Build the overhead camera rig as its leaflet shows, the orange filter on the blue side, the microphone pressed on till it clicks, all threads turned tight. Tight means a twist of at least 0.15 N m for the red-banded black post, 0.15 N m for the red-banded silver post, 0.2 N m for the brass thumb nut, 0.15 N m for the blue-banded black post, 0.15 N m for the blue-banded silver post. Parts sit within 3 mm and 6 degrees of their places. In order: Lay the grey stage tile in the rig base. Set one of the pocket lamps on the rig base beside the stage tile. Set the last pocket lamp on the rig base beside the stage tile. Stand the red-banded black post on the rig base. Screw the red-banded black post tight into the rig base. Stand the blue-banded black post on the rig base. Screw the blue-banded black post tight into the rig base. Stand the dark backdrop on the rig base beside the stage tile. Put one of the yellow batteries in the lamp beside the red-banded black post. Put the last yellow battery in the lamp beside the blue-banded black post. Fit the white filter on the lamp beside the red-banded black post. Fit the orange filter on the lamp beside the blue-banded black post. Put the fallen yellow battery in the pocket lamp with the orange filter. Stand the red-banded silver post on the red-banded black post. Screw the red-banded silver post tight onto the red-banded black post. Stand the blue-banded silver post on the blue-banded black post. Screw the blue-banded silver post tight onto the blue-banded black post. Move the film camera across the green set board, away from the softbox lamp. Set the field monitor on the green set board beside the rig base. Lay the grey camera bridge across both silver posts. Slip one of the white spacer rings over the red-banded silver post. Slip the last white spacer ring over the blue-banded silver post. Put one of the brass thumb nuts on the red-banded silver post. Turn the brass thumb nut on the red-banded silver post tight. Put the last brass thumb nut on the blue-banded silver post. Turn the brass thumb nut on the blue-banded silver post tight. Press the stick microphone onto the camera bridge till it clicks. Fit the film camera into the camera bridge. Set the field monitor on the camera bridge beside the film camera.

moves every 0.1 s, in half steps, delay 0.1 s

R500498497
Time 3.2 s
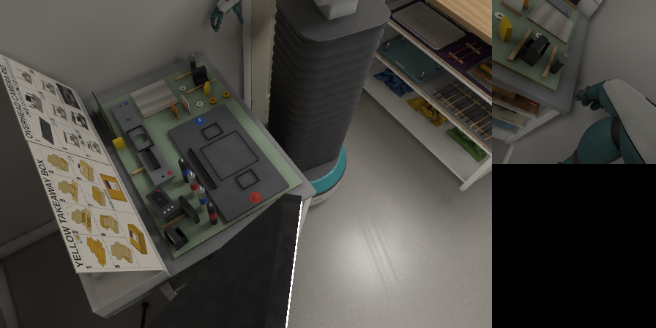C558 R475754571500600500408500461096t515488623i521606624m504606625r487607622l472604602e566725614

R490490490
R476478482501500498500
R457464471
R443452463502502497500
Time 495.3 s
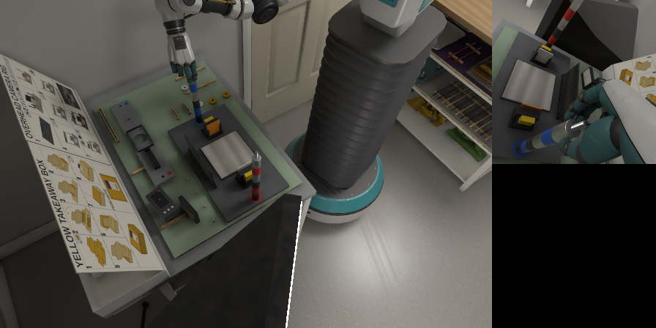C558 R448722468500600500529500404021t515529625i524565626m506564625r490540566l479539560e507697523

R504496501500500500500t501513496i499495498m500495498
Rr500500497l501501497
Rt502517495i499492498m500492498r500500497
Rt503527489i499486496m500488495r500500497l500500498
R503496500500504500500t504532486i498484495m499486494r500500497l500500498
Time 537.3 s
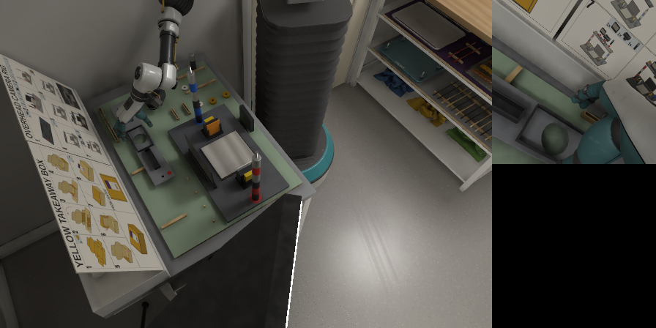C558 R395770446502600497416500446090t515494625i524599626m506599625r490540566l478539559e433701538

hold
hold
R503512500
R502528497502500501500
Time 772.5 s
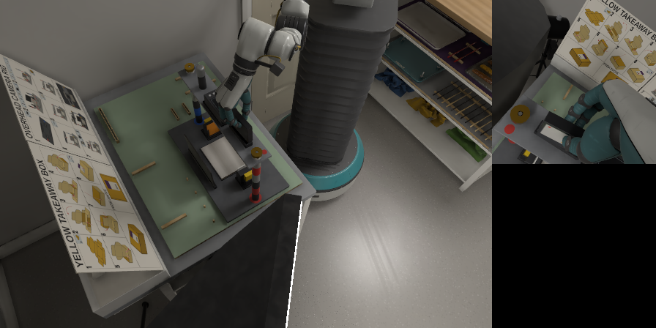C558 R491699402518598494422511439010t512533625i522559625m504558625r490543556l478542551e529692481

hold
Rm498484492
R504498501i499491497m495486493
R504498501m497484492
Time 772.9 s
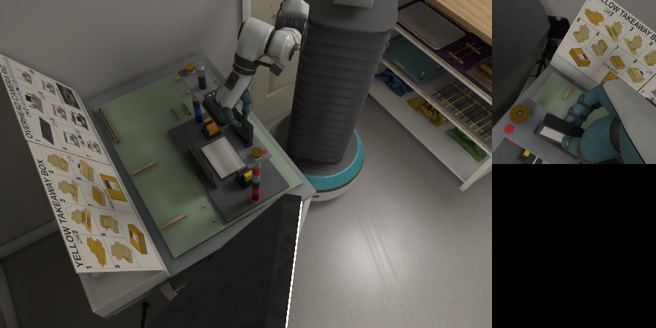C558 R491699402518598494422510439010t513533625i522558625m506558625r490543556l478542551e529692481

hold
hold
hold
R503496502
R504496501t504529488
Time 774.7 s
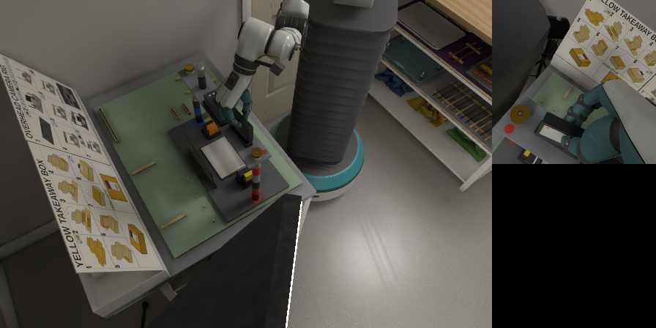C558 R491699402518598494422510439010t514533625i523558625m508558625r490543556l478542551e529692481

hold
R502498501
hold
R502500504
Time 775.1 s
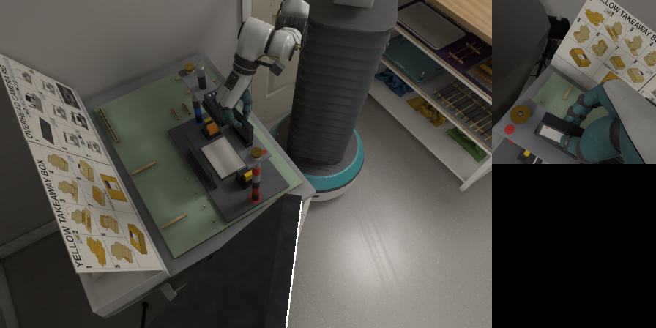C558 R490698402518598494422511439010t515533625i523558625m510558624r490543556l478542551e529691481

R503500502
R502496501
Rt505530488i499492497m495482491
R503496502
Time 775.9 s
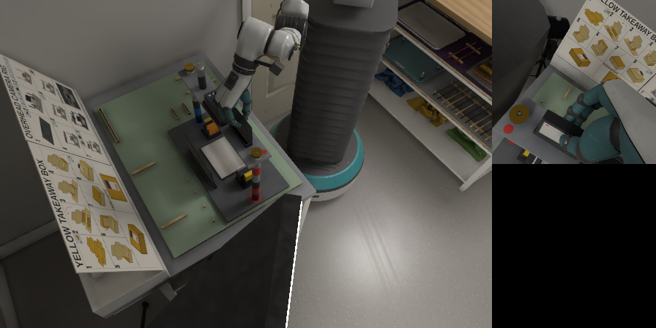C558 R490699402518598494422510439010t517533625i524559625m508557625r490543556l478542551e528692481

R506496502
R504496501
R502496501
R500498503
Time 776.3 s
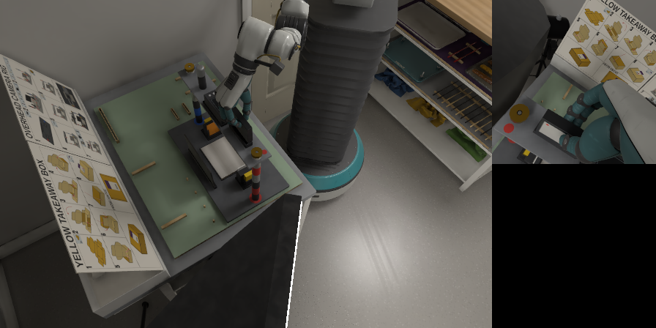C558 R490699402518598494422511439010t517533625i524559625m508557625r490543556l478542551e529692482

R502500501
R503500502
hold
R509496502
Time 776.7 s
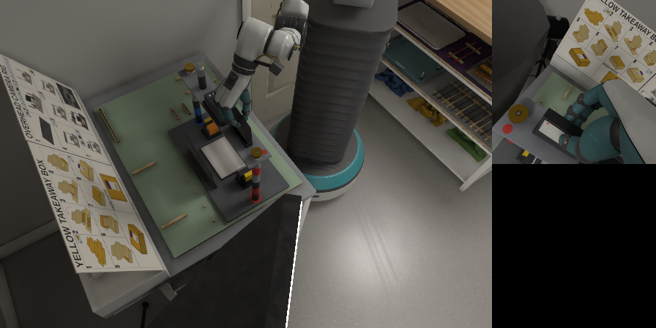C558 R490699402518598494422510439010t518533625i524559625m508557625r490543556l478542551e528692482

R507496500
R504496501
R502500501
hold
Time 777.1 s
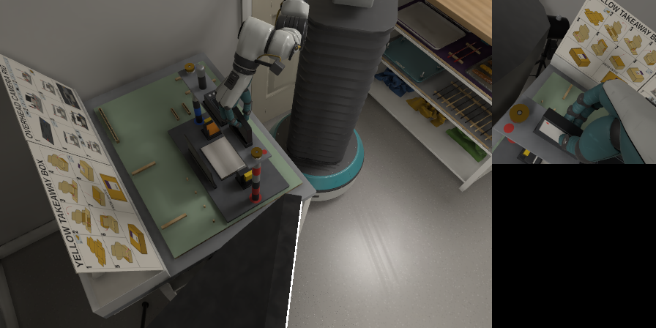C558 R490699402518598494422510439010t518533625i524559625m508557625r490543556l478542551e529692482

hold
R504498501
R507496500
hold
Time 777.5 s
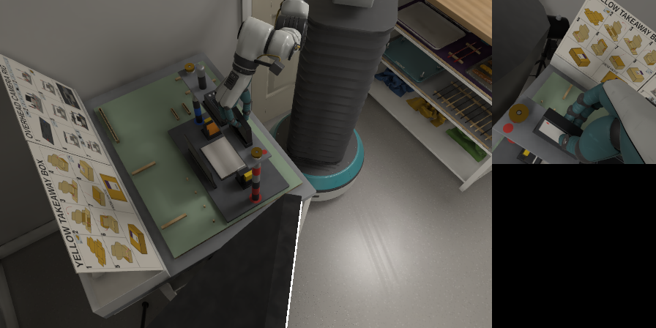C558 R490699402518598494422510439010t518533625i524559625m508557625r490543556l478542551e529692482

R504496501t501530487
R502498501
hold
hold
R506496499
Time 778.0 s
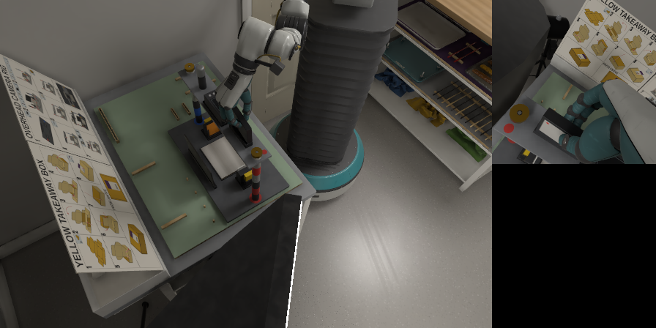C558 R490699402518598494422510439010t518533625i524559625m508557625r490543556l478542551e529692482

R507494498
R510494497
R505494496
R503494500
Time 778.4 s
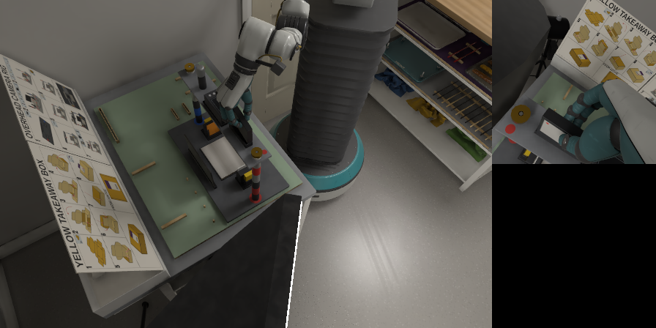C558 R491698402518598494422510439010t518533625i524559625m508557625r490543556l478542551e529692481

R500496503
R500498503t500530488
R500500503
R503500502
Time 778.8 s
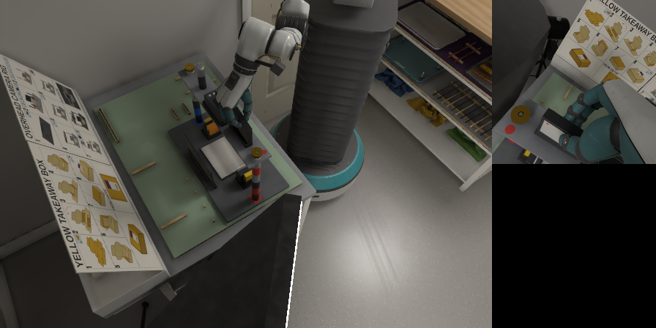C558 R491698401518598494422510439010t517533625i524559625m508557625r490543556l478542551e529691481

hold
R504498498
R502494497
R503496500
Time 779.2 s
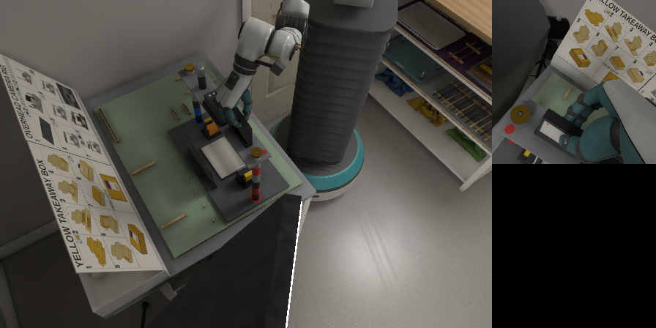C558 R491698401518598494422510439010t517533625i524559625m508557625r490543556l478542551e529691481

R503498502
R502500504
hold
hold
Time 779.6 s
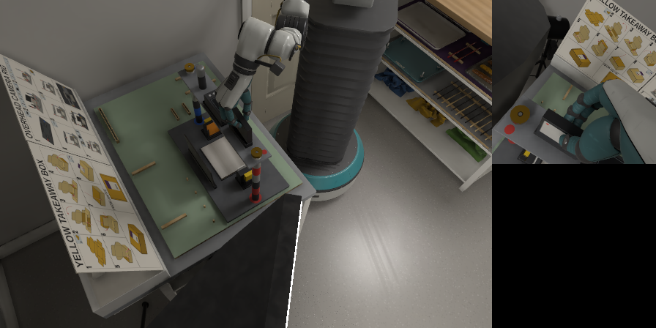C558 R490698402518598494422510439010t517533625i524559625m508557625r490543556l478542551e529691481

R503498500
R501496498
R502496501
hold
R503498502t500530487i499492497m497483490
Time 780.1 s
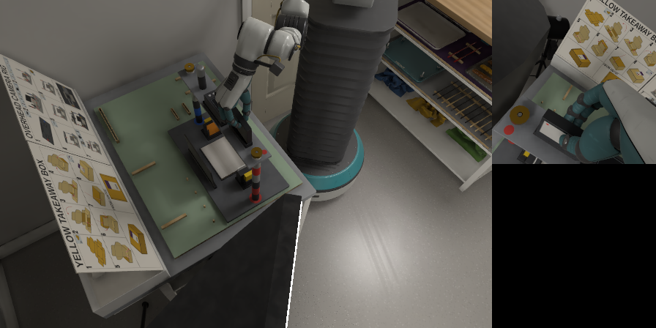C558 R490698401518598494422511439010t517533625i524559625m508557625r490543556l478542551e528691481

R503500502
Rm499484491
R500494503m503488494
R502494501
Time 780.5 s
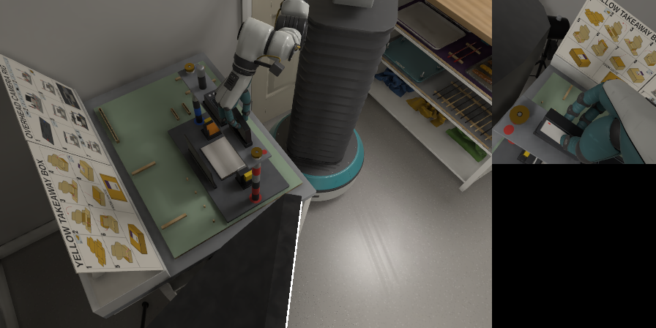C558 R490699402518598494422510439010t516533625i524560625m503557624r490543556l478542551e529692481

R504496501i498490497m500485492
R504498501m499483491
hold
R503500502t501528488m501484492
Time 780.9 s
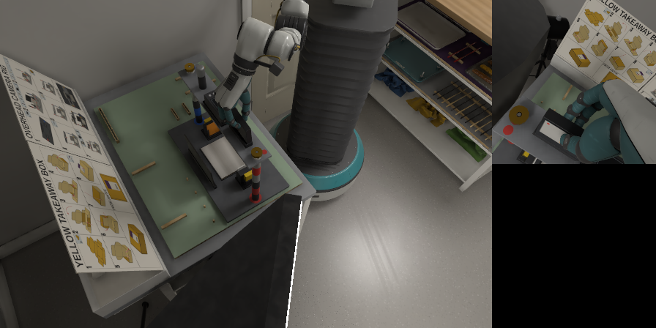C558 R490699402518598494422510439010t516534625i525561626m504558625r490543556l478542551e529691481

R503500502t501528488i498489496m504487494
R502500501
Rt499528488m500484491
R505496504
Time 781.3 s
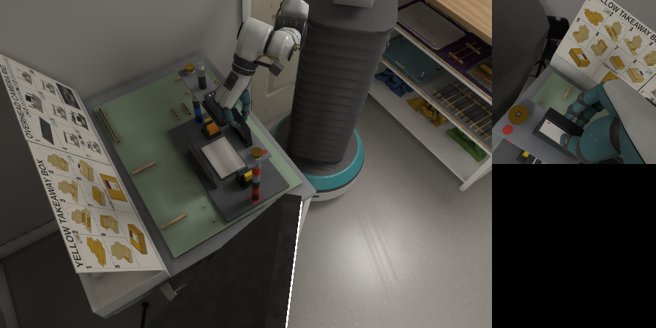C558 R490699402518598493422510439010t516534625i524561625m504558625r490543556l478542551e528692481

R506494502
R506496502m503486492
R503498502
hold
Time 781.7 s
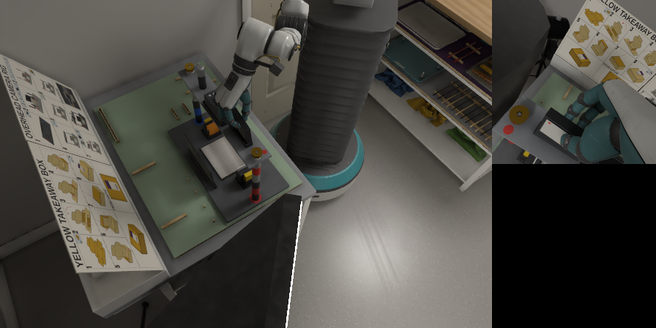C558 R490699402518598494422510439010t516534625i524561625m503558625r490543556l478542551e529692481

R503500502i498488496m501484492
R503498502
R506496502
Rt499528488i498490496m496483490
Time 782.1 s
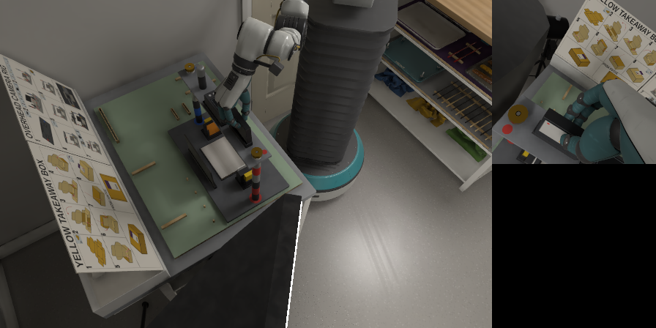C558 R490699402518598493422510439010t516534625i525560625m509558625r490543556l478542551e528692482

R504498501
R503500502
R502500504
R503500502
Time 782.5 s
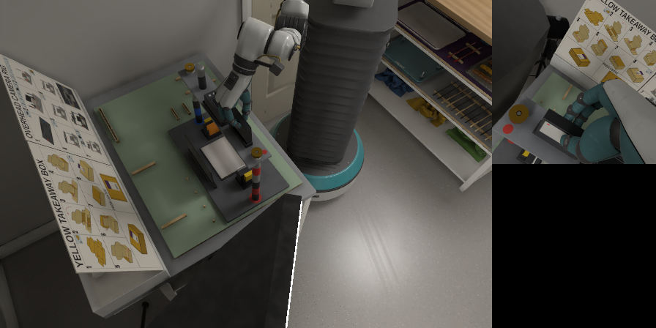C558 R490699402518598494422510439010t516533625i525559625m507558624r490543556l478542551e529692482

R505498504
R506496502i498491497m498484492
R504496501
hold
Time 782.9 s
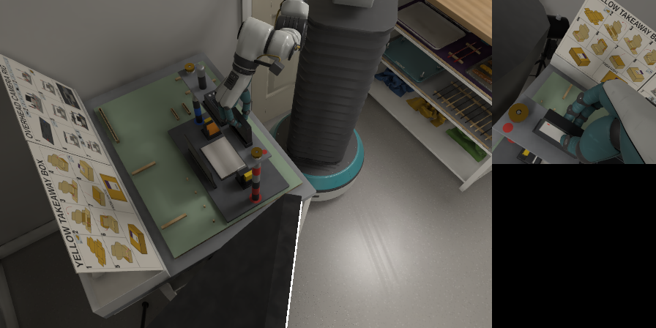C558 R490699402518598493422510439010t516533625i525559625m508558624r490543556l478542551e529693482

R502500501t500529488m496483491
hold
R504500501
R509496502
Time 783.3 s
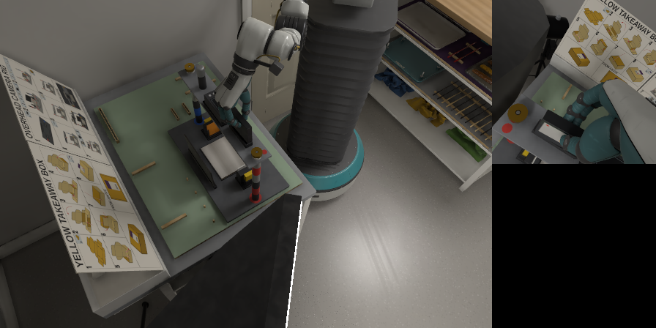C558 R490699402518598493422510439010t516533625i525559625m510558624r490543556l478542551e528692482

R507496500
R504498501
hold
hold
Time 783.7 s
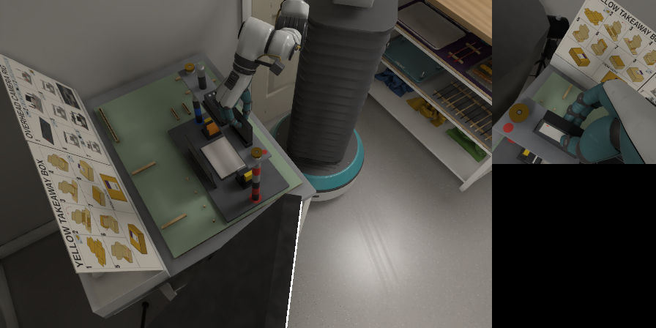C558 R490699402518598494422510439010t516533625i525559625m510558624r490543556l478542551e529692482

R503498502t502529488i498492498m495482490
R504498501
R507494500
R506496499
hold
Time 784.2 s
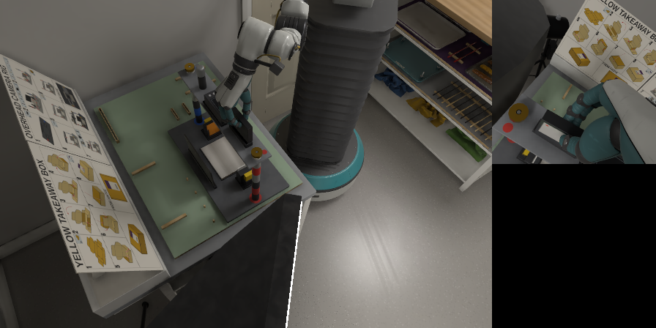C558 R490699402518598494422510439010t517533625i524559625m510558624r490543556l478542551e529692482

R502498501
R503500502
R503498502
R506496499
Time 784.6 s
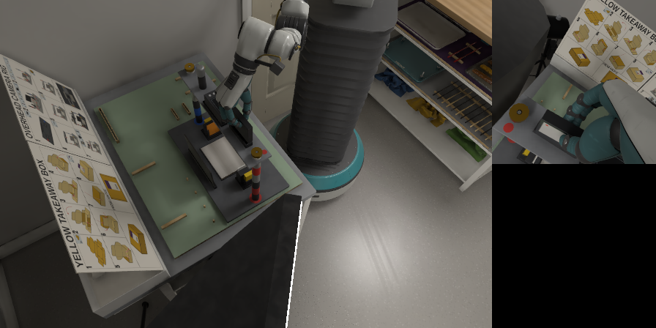C558 R490699402518598494422510439010t517533625i524559625m510557624r490543556l478542551e529692482

R506494499
hold
R503498502
hold
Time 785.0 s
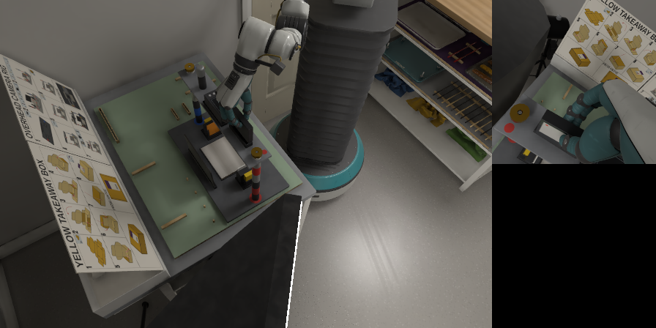C558 R491699402518598494422510439010t517533625i524559625m510558624r490543556l478542551e529692482

R503500502
hold
R504496498
hold
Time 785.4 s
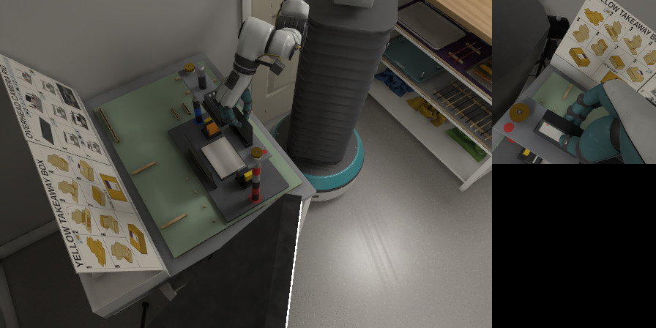C558 R491699402518598493422510439010t517533625i524559625m510557624r490543556l478542551e529692482

R504498501
hold
R503500502
hold
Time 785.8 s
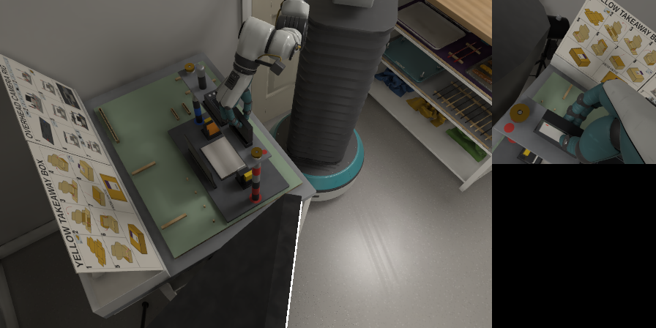C558 R491699402518598494422510439010t517533625i524559625m510557624r490543556l478542551e529692482

R503498500t502530488i499493497
R504494498
hold
R502498501
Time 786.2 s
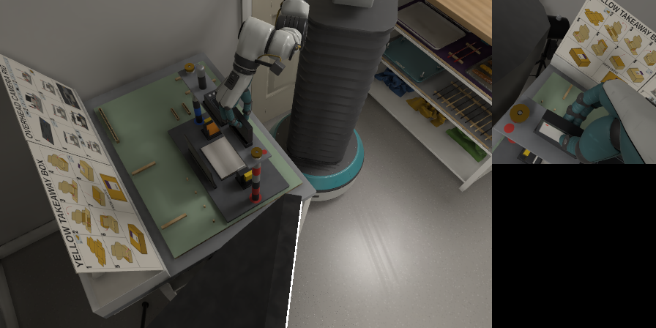C558 R491698402518598494422510439010t517533625i525559625m510557624r490543556l478542551e529692481

hold
R502500504
R504500501
R504498498
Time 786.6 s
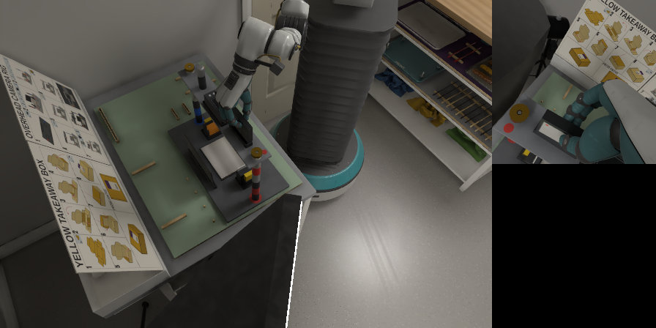C558 R490699402518598494422510439010t517533625i525559625m510557624r490543556l478542551e529692482

R504496498
R502496501
hold
hold
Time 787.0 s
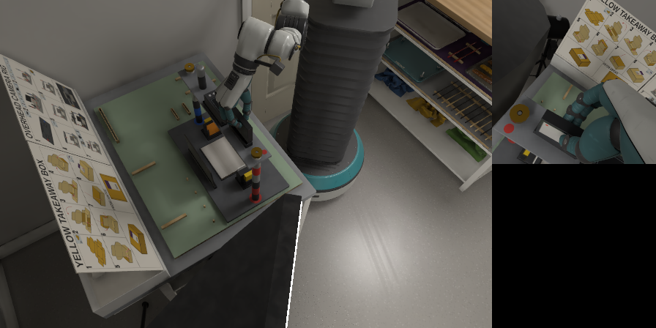C558 R490699402518598494422511439010t517533625i525559625m510557624r490543556l478542551e529692481

R503498502
hold
R503496500
hold
R502496501
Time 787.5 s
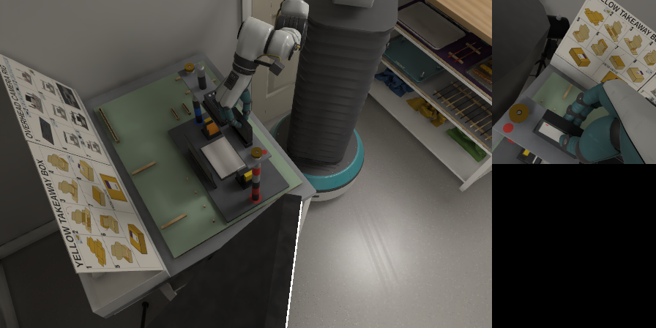C558 R490699402518598494422511439010t517533625i525559625m510557624r490543556l478542551e529692482

Rt503530487m495483491
R500500503
R503500502
R503500500
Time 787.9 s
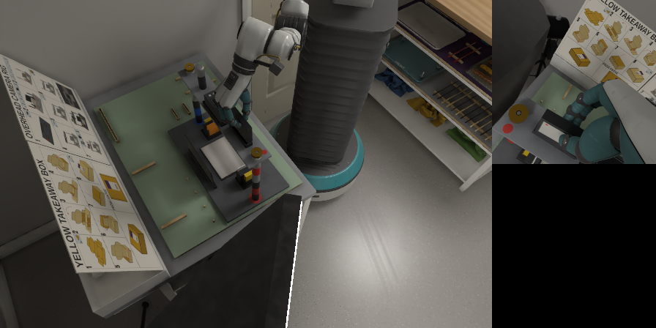C558 R490699402518598494422511439010t518533625i525559625m510557624r490543556l478542551e528692482

R504500501
hold
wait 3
R503500502
hold
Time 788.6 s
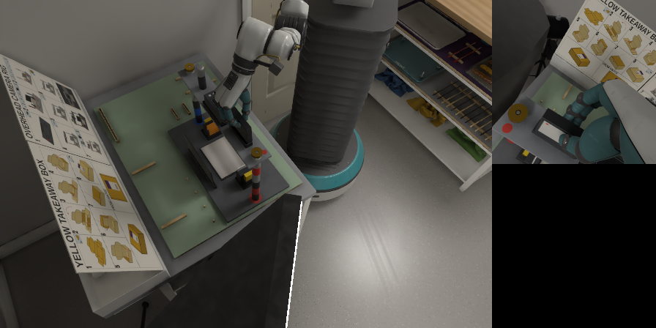C558 R490699402518598494422510439010t518533625i525559625m510558624r490543556l478542551e528692482

R504500501501498498500
hold
hold
R503500502
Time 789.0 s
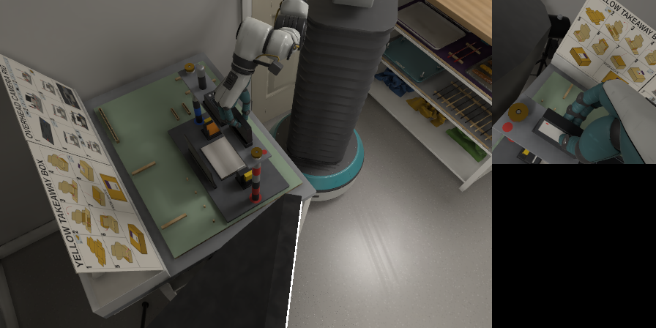C558 R490699402519598494422511438010t518533625i525559625m510558624r490543556l478542551e528692482

hold
R503498502
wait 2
R503496502
R503494502
R502492501
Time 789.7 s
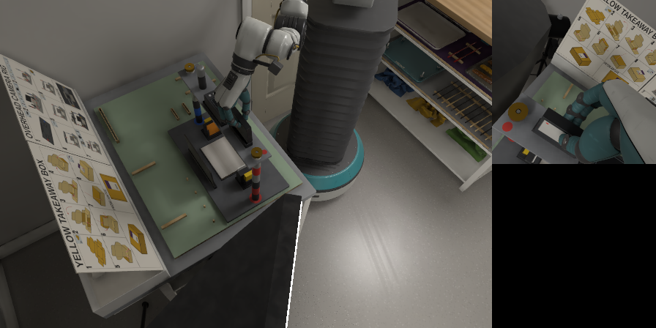C558 R490699403519598494422511438010t518533625i525560625m510558624r490543556l478542551e528692482

R503490500
R502490501
R503490502
hold
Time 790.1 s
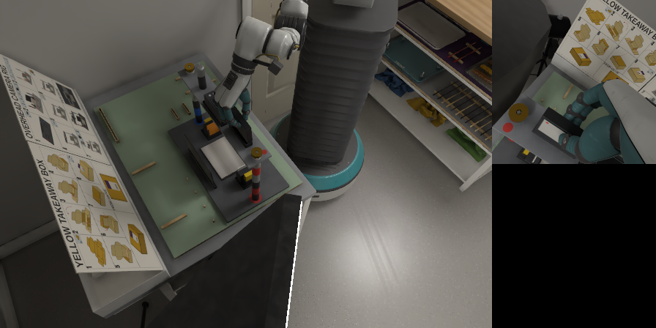C558 R490698402519598494422512438010t519534625i525560625m510558624r490543556l478542551e528692482

hold
hold
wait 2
R503494502500500497500
R503494502499500494500
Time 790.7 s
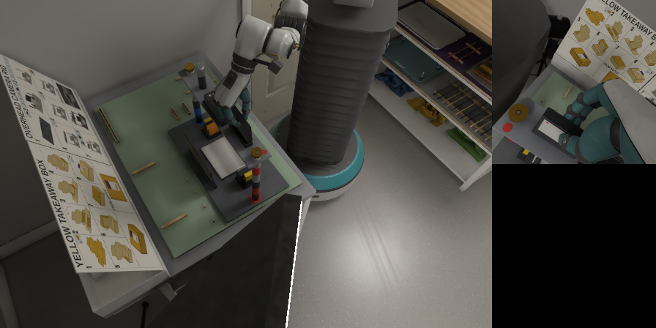C558 R490698402519598494422512438010t519534625i525560625m510558624r490543556l478542551e528692482

R503492502499500494500
hold
hold
hold
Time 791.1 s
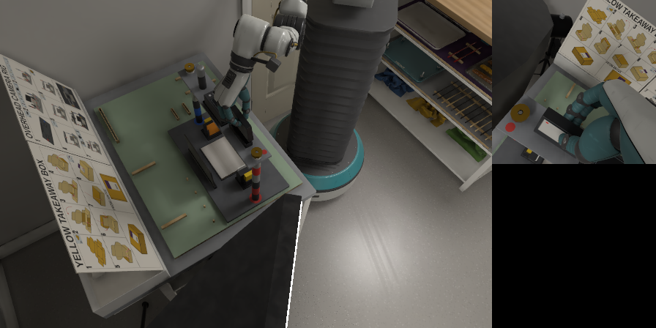C558 R490698402522597494423514438010t519534625i525560625m510558624r490543556l478542551e527691481

Rt500529488i498491497m495483491
R506496502498500506500
R510494503499500512500
R515494504498500516500
R515494504498500516500
R513496502498500516500
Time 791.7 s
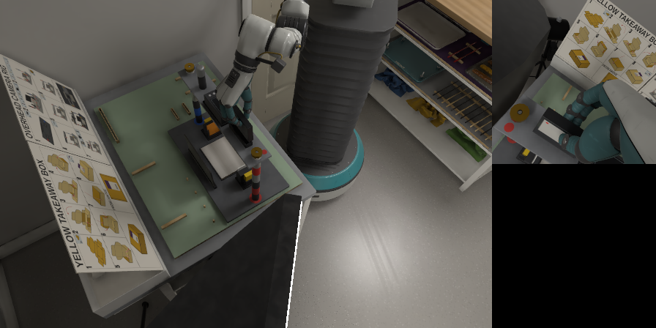C558 R491697403516598493422508438010t518533625i525560625m510558624r490543556l478542551e530692482

R510496503498500513500
R509498502498500509500
R505502504
R503504502
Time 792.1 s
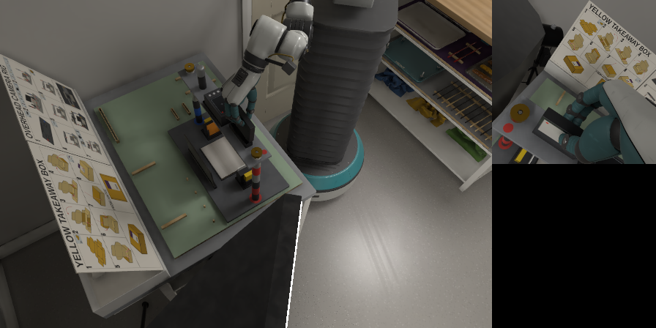C558 R492697403507599492422500438010t518533625i525560625m510558624r490543556l478542551e534695482

R503504502
R505502504
hold
R504498501502500497500
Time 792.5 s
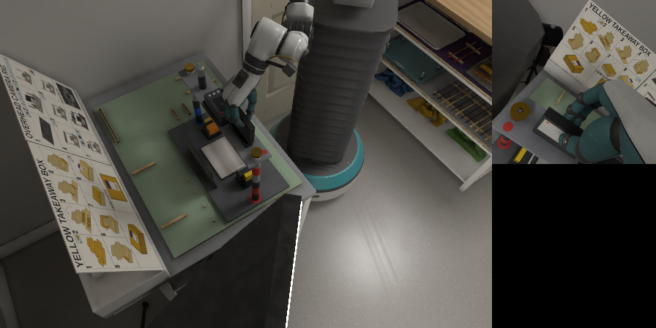C558 R492699403507599492422500438010t518533625i525560625m510558624r490543556l478542551e534696483

R500498497505500494500
R495500496508500489500
R494500495510500487500
R492500494510500487500
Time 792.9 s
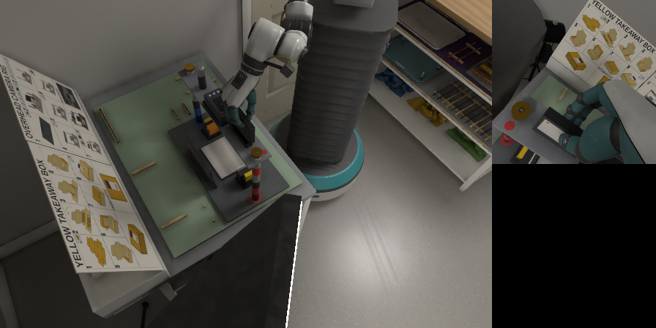C558 R492699402511599495422505438010t518533625i525560625m510558625r490543556l478542551e532694482

R494500495508500489500
R498502496506500492500
R502502497501500496500
R504504501495500496500
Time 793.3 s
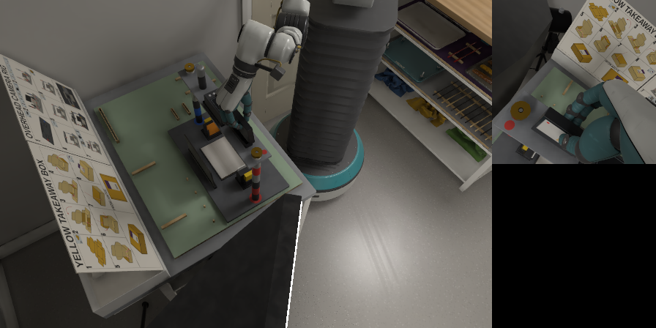C558 R491699401519598500422515439010t518533625i525560625m510558625r490543556l478542551e529688480

R503496502502500501500
R502496504503500502500
hold
R503498502
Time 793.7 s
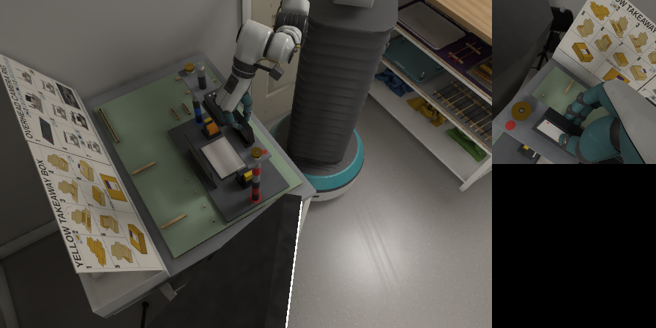C558 R491699401520598500423516439010t518534625i525560625m510558625r490543556l478542551e528688480

hold
hold
R503494502
R503492502
R502488501
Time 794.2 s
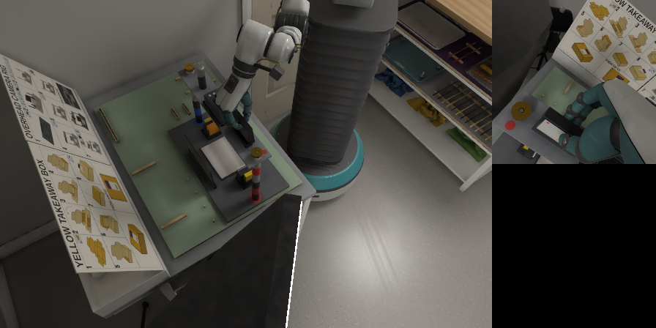C558 R491699401520598500423515439010t518534625i525560625m510558625r490543556l478542551e528688480

hold
hold
hold
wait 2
R503496502498500499500
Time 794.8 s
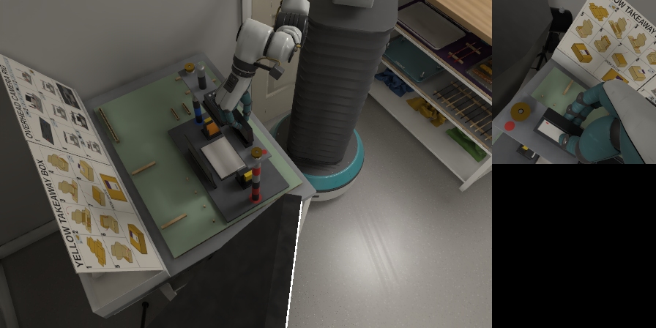C558 R491698401519598500423515439010t518534625i525560625m510558625r490543556l478542551e528688480

R504494505495500496500
R501494508494502495500
R500494507494502495500
R500496507494500495500
